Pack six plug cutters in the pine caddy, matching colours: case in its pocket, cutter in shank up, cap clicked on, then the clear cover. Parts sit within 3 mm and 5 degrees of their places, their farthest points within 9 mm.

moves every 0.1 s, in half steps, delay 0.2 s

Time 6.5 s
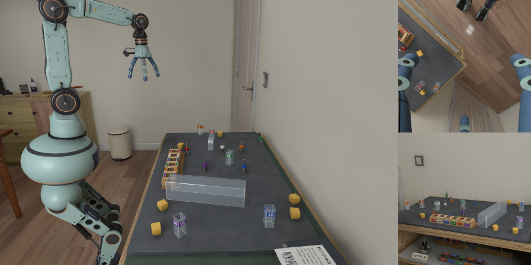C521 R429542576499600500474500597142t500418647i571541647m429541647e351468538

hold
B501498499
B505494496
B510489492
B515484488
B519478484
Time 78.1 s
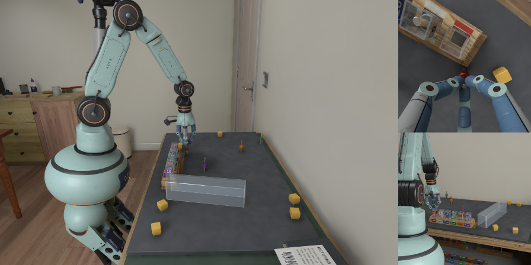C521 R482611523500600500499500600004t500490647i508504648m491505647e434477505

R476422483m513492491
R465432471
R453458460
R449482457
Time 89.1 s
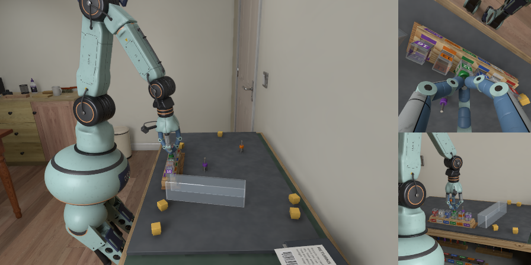C521 R469602481505600508499493600003t500490646i508504646m492504646e415471493

R500506500
hold
hold
hold
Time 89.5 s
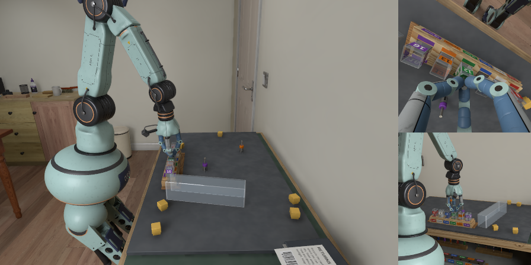C521 R469605481505600508499492600003t500490646i508504646m492504646e418471493

R500498500t500505497i494496496m506496496
Rt500500501i499500500m501500500
R500498500t500498500i502501500m498501500
R500496500t500497500i502502500m497502500
R505486502t500498499
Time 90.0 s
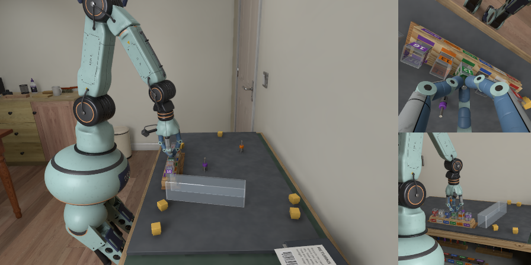C521 R469605481505600508499493600006t500488647i509505647m491505647e418471493

R514478508i502501500m498501500
R536480522i502501500m498501500
R559488537t500496500i504502500m496502500
R578494547499500503500
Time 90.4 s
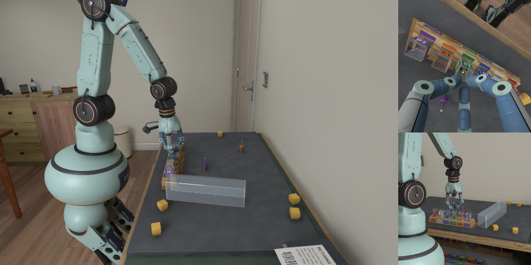C521 R471602482505600507499493600010t500487646i511506646m489506646e416471493

R584498551i503502500m497502500
R587500552498500501500
R587500552
R587500552498500501500
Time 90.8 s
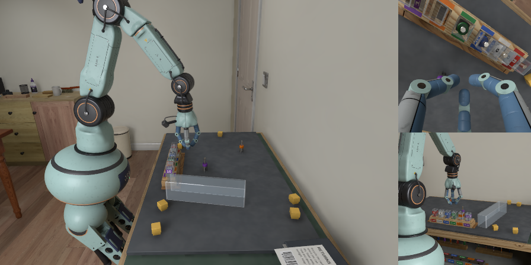C521 R491600494503600506499494600019t500483646i515508646m485508646e429475494

R587500552498500501500
R587500554498500501500
R587500552498500501500
R587500552498500501500
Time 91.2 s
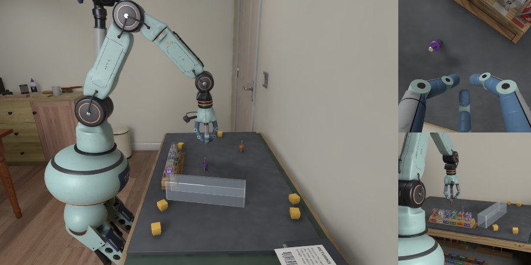C521 R507600504502600504499496600019t500483646i515509646m485509646e439479497

R586500551498500501500
R587500552
R585502553497500499500
R587508552
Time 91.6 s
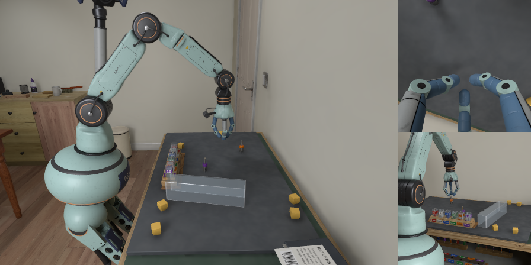C521 R526600515500600502499498600019t500483646i515509646m485509646e452489502

R581516550
R559526535500500500500
R533530519
R516520509
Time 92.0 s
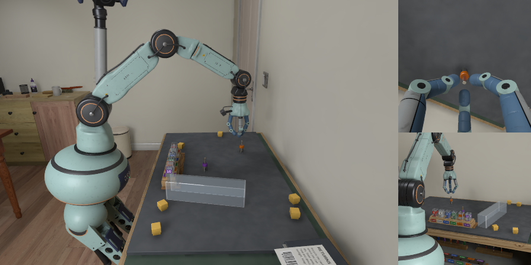C521 R544603526500600500499500600019t500483646i515509646m485509646e465502508

hold
hold
hold
R499510498
